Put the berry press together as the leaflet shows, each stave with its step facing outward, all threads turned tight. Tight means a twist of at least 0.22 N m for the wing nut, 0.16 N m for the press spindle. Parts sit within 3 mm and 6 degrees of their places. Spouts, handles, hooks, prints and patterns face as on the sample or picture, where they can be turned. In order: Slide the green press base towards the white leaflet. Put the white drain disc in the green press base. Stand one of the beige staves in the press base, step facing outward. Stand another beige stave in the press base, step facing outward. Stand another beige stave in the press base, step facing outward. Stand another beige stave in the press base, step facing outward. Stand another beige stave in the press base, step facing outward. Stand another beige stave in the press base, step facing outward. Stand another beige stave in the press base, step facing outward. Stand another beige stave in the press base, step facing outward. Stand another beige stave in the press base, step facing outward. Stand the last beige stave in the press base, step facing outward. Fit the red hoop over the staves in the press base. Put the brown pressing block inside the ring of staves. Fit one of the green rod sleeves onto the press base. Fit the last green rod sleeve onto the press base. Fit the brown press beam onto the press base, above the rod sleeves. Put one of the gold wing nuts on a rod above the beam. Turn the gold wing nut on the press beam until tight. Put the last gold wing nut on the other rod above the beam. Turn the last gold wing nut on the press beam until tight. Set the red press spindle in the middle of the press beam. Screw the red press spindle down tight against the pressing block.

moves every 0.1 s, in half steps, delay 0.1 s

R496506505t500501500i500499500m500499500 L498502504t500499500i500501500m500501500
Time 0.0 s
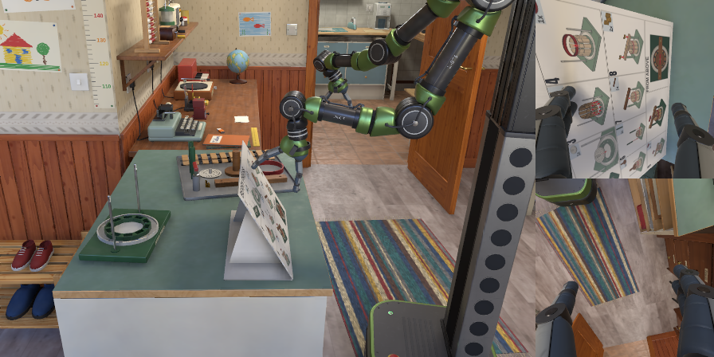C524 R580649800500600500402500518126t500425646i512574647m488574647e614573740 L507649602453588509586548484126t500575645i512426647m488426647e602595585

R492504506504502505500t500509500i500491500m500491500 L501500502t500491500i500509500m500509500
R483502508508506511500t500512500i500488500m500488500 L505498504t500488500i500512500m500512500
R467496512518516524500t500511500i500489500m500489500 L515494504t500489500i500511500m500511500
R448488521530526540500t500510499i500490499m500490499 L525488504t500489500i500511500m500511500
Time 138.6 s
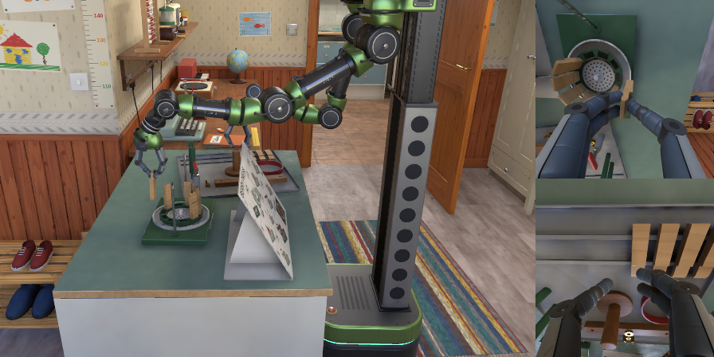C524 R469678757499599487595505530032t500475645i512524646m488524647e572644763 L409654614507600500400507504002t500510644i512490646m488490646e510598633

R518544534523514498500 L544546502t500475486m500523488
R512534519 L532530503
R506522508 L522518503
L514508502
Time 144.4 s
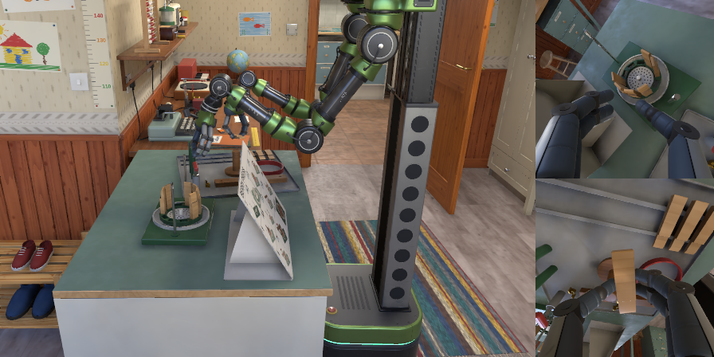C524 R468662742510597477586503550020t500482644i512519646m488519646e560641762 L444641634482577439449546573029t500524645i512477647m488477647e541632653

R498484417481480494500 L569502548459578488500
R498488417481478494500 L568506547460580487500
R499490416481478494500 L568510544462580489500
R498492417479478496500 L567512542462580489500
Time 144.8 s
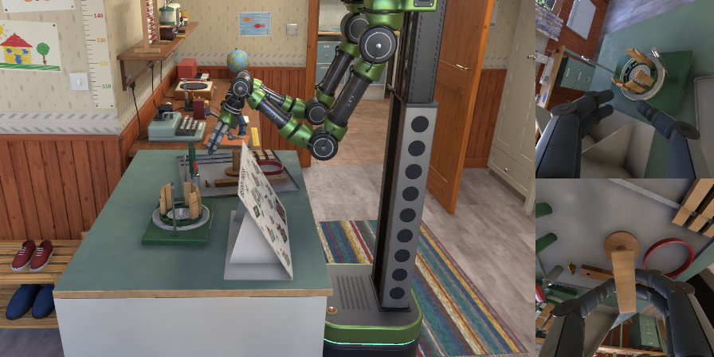C524 R467659728517593469580506560020t500482644i512519646m488519646e555639760 L454641642458564436486566574029t500524645i512477647m488477647e555639656

R498496417479480496500 L564514539463580490500
R498498417482480496500 L563516540463582490500
R499502416482480496500 L560516540464582489500
R499504416482478496500t500524489 L556518541464582489500
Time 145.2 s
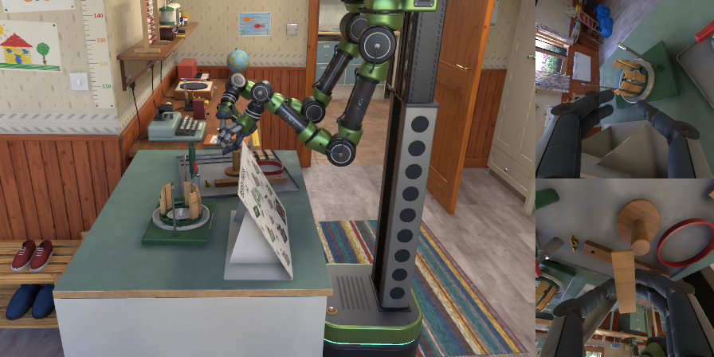C524 R467658712525589461572511569020t500482644i512519646m488519646e550636756 L465643650432554451525581553029t500524645i512477647m488477647e575645654

R498506417481478494500 L552518539463582490500
R498506417479478496500 L547518540463580490500
R498508417481480494500 L544518539463580490500
R499510416481480494500 L540518540463580490500
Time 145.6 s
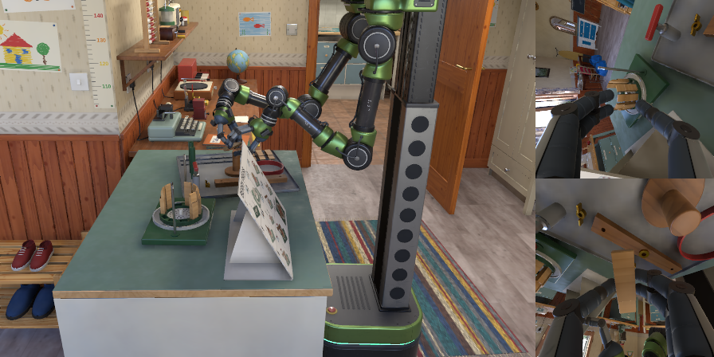C524 R466658700532584456564515575020t500482644i512519646m488519646e545633753 L472645656418550472545586523029t500524645i512477647m488477647e584646652

R498512417481480494500 L539518538461582492500
R499514418479480496500 L540518533461582492500
R499516418480480497500 L540522527463578490500
R500518423482480496500 L533526520467568490500
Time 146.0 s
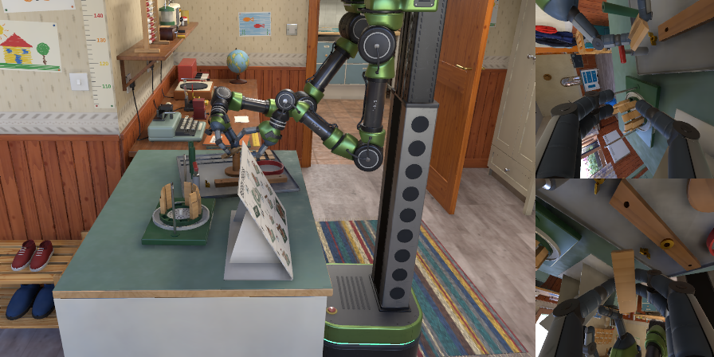C524 R466660685540578452555522581020t500482644i512519646m488519646e539629748 L478648662414552500551584482029t500524645i512477647m488477647e593646650

R502520429485482496500 L522530516474554492500
R503518448488486497500 L508528511482536493500
R504512465490490497500i500478490m500478490 L500522510
R505506484 L498512507
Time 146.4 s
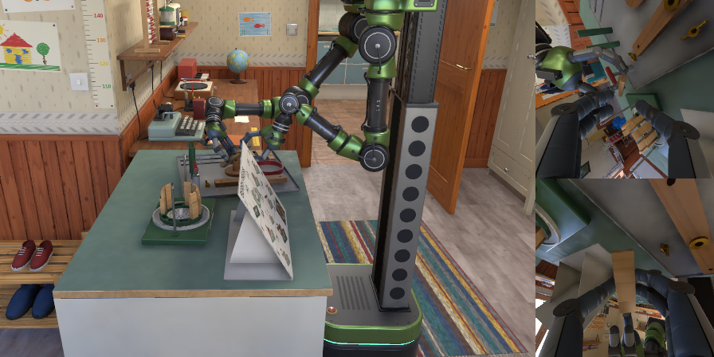C524 R465663672548572449546528584020t500482644i512519646m488519646e532621742 L482653665421558520543576452029t500524645i512477647m488477647e596646649

R505502494 L499506506
R507500500498500501500 L501504504
R506500501
L501502502
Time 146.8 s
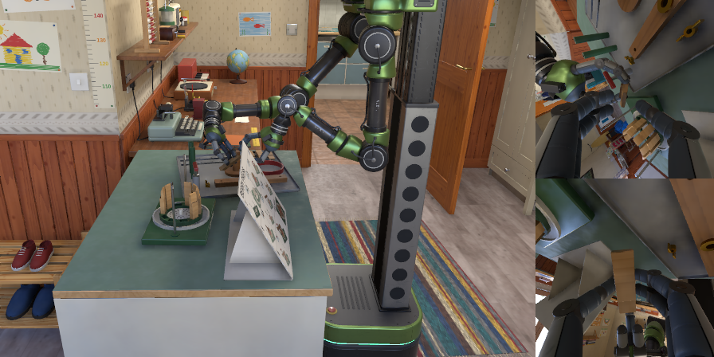C524 R465664670549571449545530584019t500482644i512519646m488518646e531620741 L481654666422559521543575450029t500524645i512477647m488477647e596646649

hold
hold
hold
R505498504 L498504504t500496500i500504500m500504500
L494508505497502500500i500505500m500505500
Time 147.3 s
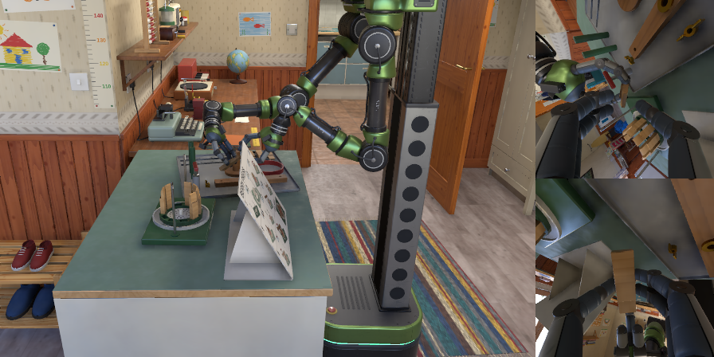C524 R465664670549571449545530584019t500482644i512519646m488518646e531620741 L481654666422559521543575450028t500523645i512478646m488478647e596646649

L484516509497504500500t500496500m500505500
L477520510496506501500t500496500i500505500m500505500
L477520510t500496500i500505500m500505500
L482516509497504500500t500496500i500505500m500505500
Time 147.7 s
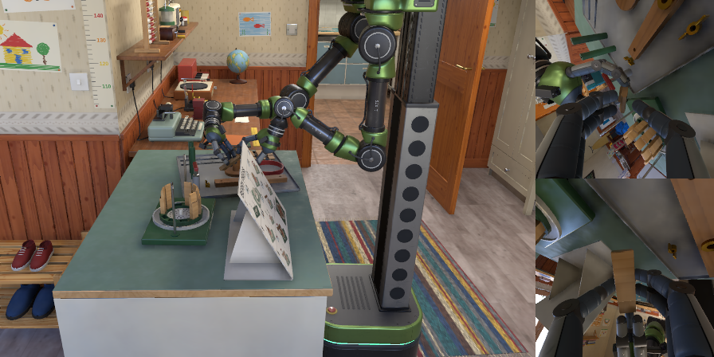C524 R465664670549571449545530584019t500482644i512519646m488518646e531620741 L478657667422559522542575448018t500518645i512483647m488483647e594646650

Rt500523490 L490510507497502500500t500496500i500505500m500505500
Lt500496500i500505500m500505500
Lt500496500i500505500m500505500
Lt500496500i500505500m500506500
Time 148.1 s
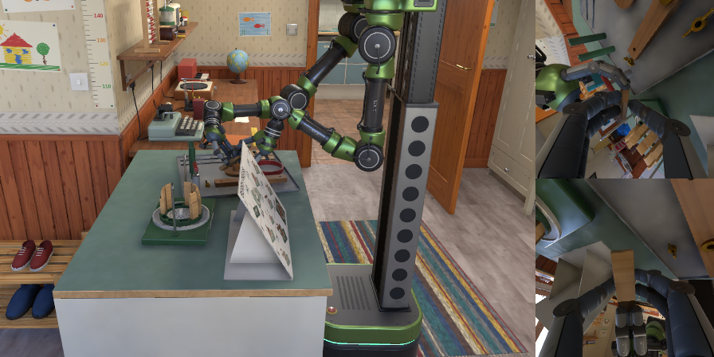C524 R465664670549571449545530584020t500482644i512518646m488518646e531620741 L476658667423559522541574447008t500513645i512488647m488489647e592646650

Lt500499500i500501500m500502500
Lt500490495i500508496m500509496
Lt500480489i500516492m500516491
Lt500474484i500521489m500522488
Lt500476486
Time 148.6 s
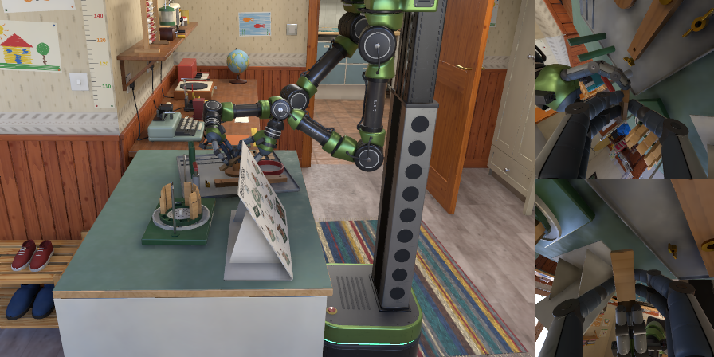C524 R465664670549571449545530584020t500482644i512518646m488518646e531620741 L476658667422559522541574447003t500510644i512490646m488491646e592646650

Lt500476486i500521489
Rt500512496i500489496m500488496
Rt500501500i500499500m500500501 L504500502
R505496504t500499500i500501500m500501500
Rt500498500i500502500m500503500
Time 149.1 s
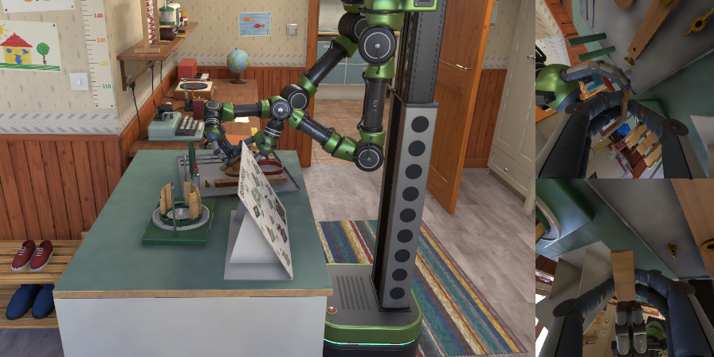C524 R465664670549571449545530584022t500480645i512520646m488520647e531620741 L476658667422559522541574447002t500510644i512491646m488491646e592646650

R504496505t500498499i500502499m500502499 L504500499
R500494507 L509504496500498500500
R495488516i500501500 L509500488507490502500
R493480530503504500500 L503496480514476505500
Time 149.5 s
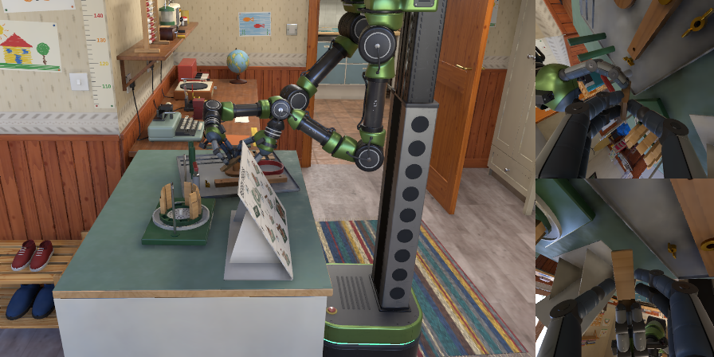C524 R465663671549571449545530584026t500478644i512522646m488522646e531620741 L476658667422559522542574447002t500510644i512490646m488491646e593646650

R494476549507508502500t500499501i500501501m500502501 L487486470523460508500
R503478570514516505500t500498501i500501500m500502500 L468476464531444512500
R510486587518520507500t500498501i500501500m500502500 L454468459540432513500
R519490598520524507500m500501500 L445466454544426512500
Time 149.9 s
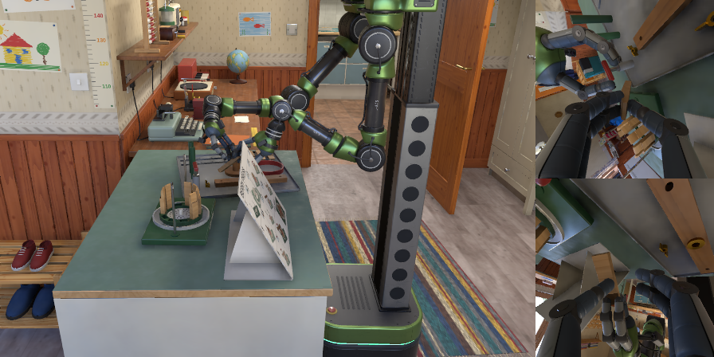C524 R464660677546573449548527583029t500477645i512523646m488523647e533623744 L474656662417555513547580464002t500510644i512490646m488491646e593646650

R524496605522526506500 L443464450546422508500
R526500608524528505500 L442462449546422505500
R528502607524528505500 L442458446545422504500
R528504607524528505500t500499500 L441460444546422501500
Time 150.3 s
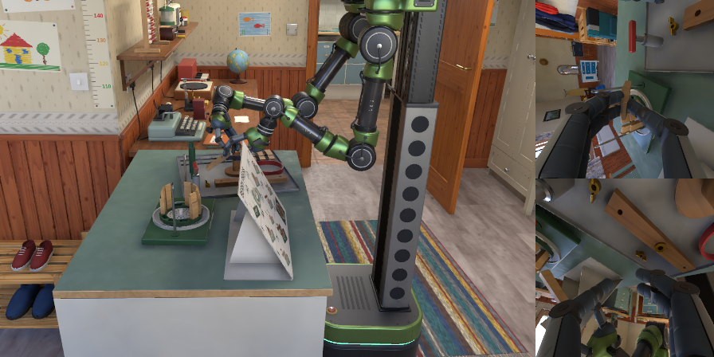C524 R466659693536580453559520578030t500476645i512523646m488524646e543632751 L465650653414550489549587506002t500510644i512490646m488491646e583646651

R528506607525526506500 L442462439546422498500t500477487m500522488
R528508607525526506500 L441464434546422495500
R526508605525526506500 L439466426547422492500
R526510605525528506500 L435470414547422492500
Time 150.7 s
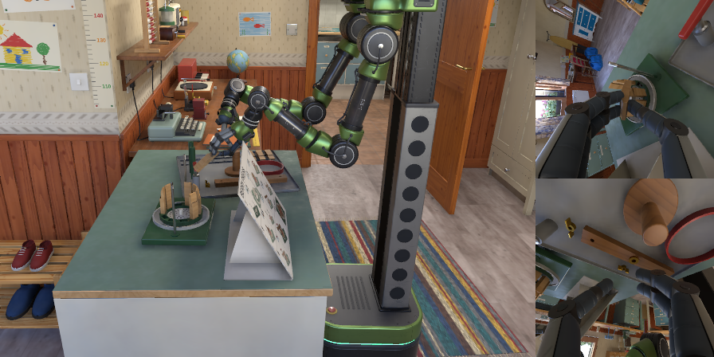C524 R470660711526588459570512570031t500475645i512523646m488524646e553637756 L455644643424556467537579548002t500510644i512490646m488491646e567644651

R528512604523526508500 L433478400549424488500
R528516604523528508500 L434490389548426484500
R528518604525526506500 L438502381549432478500
R528522604525528506500 L446514378548436471500
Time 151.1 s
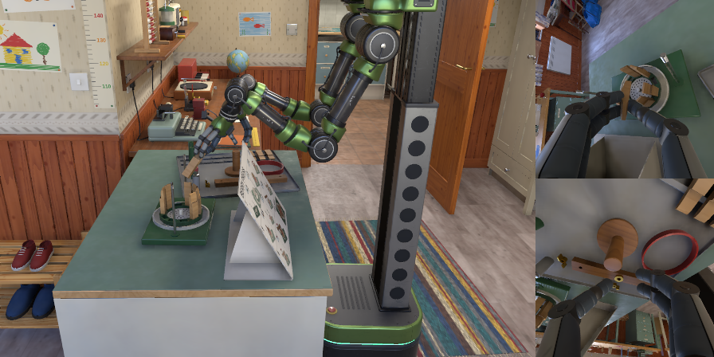C524 R474663730515594469581506558031t500475645i512523646m488524646e564642761 L442641624449573455510557581002t500510644i512490646m488491646e542633644

R528526604524526505500 L457524380549442468500
R528530601524528505500 L470538387551446464500
R527536600525526506500 L486548401551450464500
R526542595525528506500 L496556418554454465500
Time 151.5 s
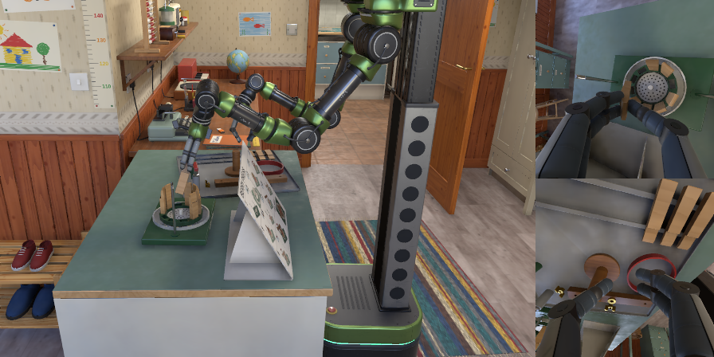C524 R477666745509597479588502547031t500475645i512523646m488524646e571644762 L436645607475590464492535593002t500510644i512490646m488491646e530623633

R524552589525528506500 L502558443547460470500
R523564580525528506500 L503554468538470477500
R518570564522524506500 L502550496525480486500
R515574546519520506500 L499544518512490493500
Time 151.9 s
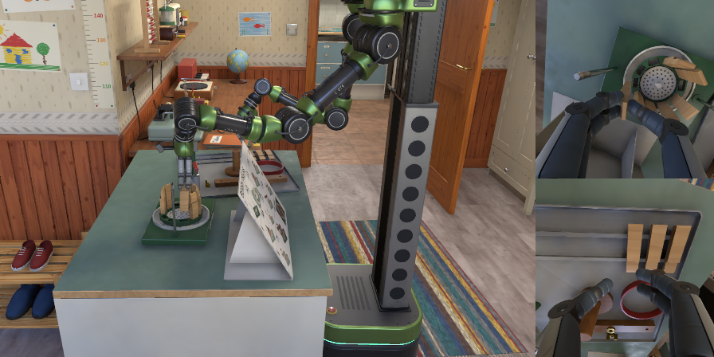C524 R481674760503600491595500532031t500475645i512523646m488524646e580646762 L435655596499599487473512596002t500510644i512490646m488491646e522610621

R509564528 L497538530
R506546515507508502500 L497528530
R503528508 L500518520
hold
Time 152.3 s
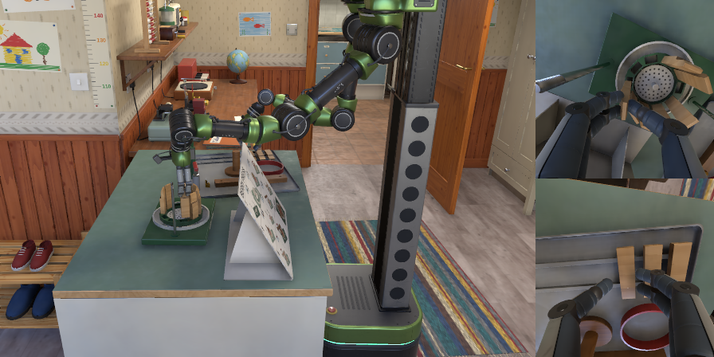C524 R482684766501600499597500524031t500475645i512523646m488524646e586646762 L434662599503600493469508595002t500510644i512490646m488491646e521609621

R503508500 L503502508t500478488i500522489
hold
hold
hold
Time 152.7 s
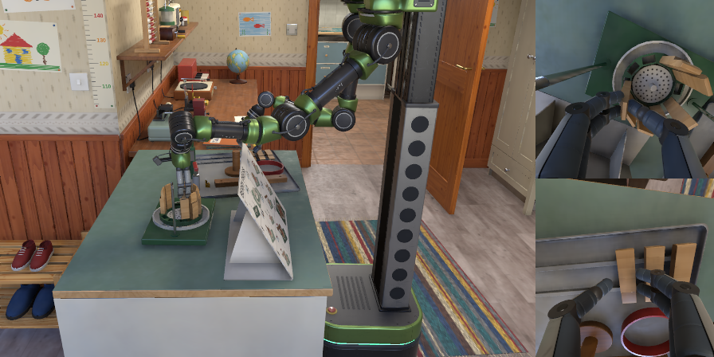C524 R482686766500600500597500523031t500475645i512523646m488524646e586646762 L434663600502600492469508595002t500510644i512491646m488491646e521609622

hold
R501504502 L505500504
R503506500 L504500502
R503510500
R503512500 L501500502497500500500
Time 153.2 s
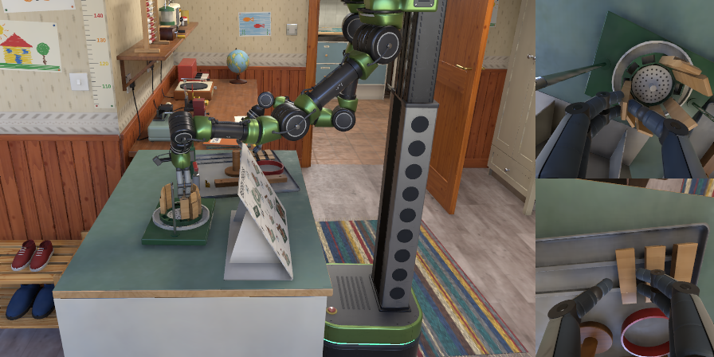C524 R482686766500600500597500523031t500475645i512523646m488524646e586646762 L434663600502600492469508595002t500510644i512491646m488491646e521609622

R503514500
R502514499 L502502503496502501500
R499510498 L502502503496502501500
R496508498 L504504502
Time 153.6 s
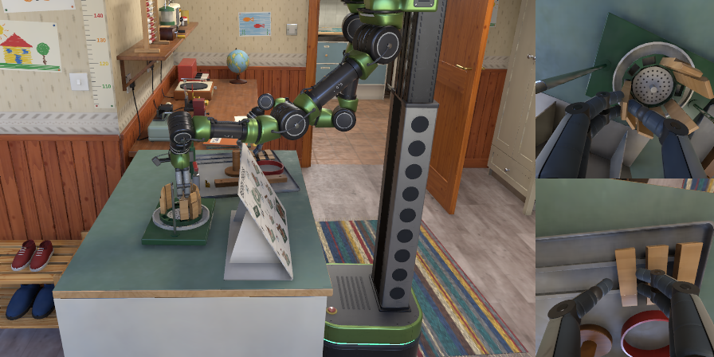C524 R482688765500600500597500523031t500475645i512523646m488524646e587646762 L433664600503600491470509595002t500510644i512491646m488491646e520608622

R492504499 L504504502
R489502498 L505506504
R487502500 L505506504
R487500500 L505506504
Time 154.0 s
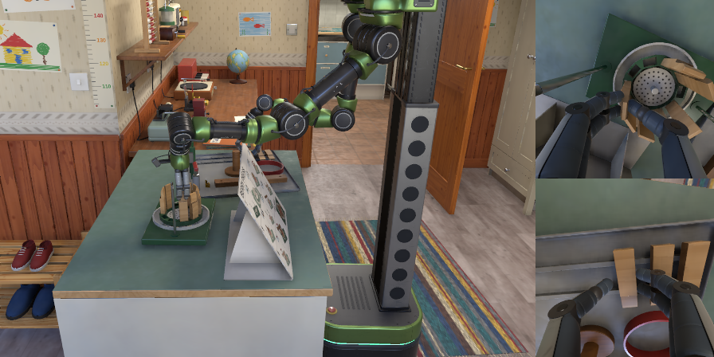C524 R480689765500600500597500523031t500475645i512523646m488524646e585646762 L433665599502599490470510595002t500510644i512491646m488491646e520608622

R493502500501498502500 L506506505
L506506505
R504506502 L508506504
R505506504 L508506504
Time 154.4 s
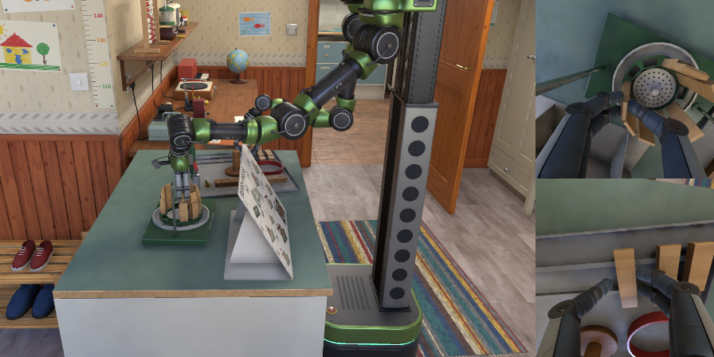C524 R479689764500600500597500524031t500475645i512523646m488524646e584646762 L433666600502599490470511595002t500510644i512491646m488491646e520608622

R505510504 L507506502
R504512502 L505506504
R504514502 L505504504
L505502504
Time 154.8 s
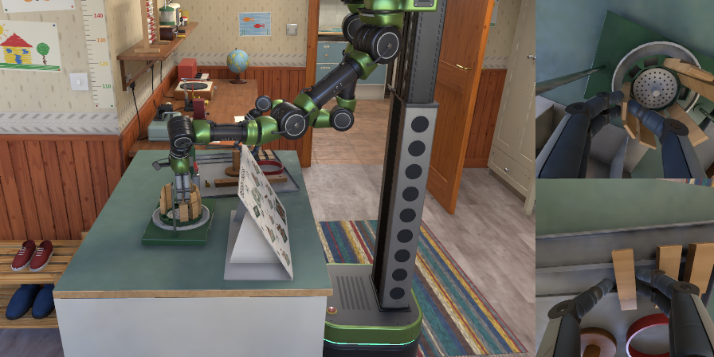C524 R479691765500600500597500524031t500475645i512523646m488524646e584646762 L433668599503599490470510595002t500510644i512491646m488491646e520608622

hold
R501504502
hold
hold
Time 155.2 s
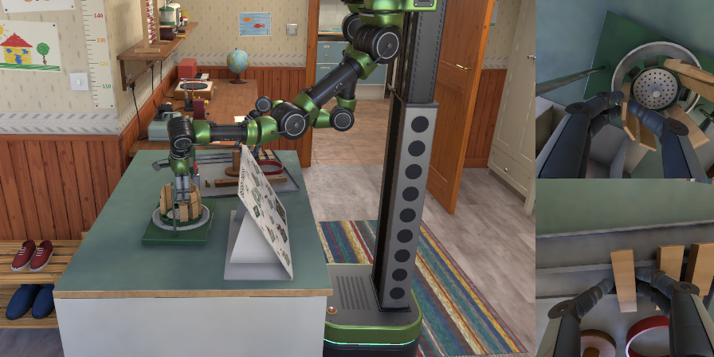C524 R479691765500600500597500524031t500475645i512523646m488524646e585646762 L433668599502599490470510595002t500510644i512491646m488491646e520608622

hold
R502500503t500503500i500497500m500496500 Lt500483492i500517491m500518491
Rt500504500i500496500m500495500 Lt500494498i500506498m500506498
Lt500501500i500499500m500499500
Rt500504500i500496500m500495500 Lt500502500i500498500m500498500
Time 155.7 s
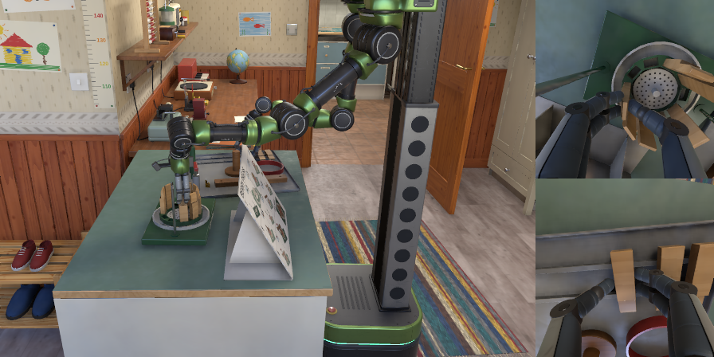C524 R479691765500600500597500524025t500478645i512520646m488520647e584646762 L433668599502599490470510595006t500512644i512489647m488489647e520608622

R502496503t500499500i500496500m500495500 L506492505t500503500i500497500m500497500
R503490500t500499500i500501500m500499500 L506480505t500504500i500496500m500496500
R502476499497500500500t500510497i500494498m500493497 L502458506496504505500t500511501i500489500m500488500
R502462496496498501500t500522491i500486494m500486494 L493436508490510513500t500509501m500490500
R499446486492494499500t500528486i500479491m500480491 L485416516478524524500
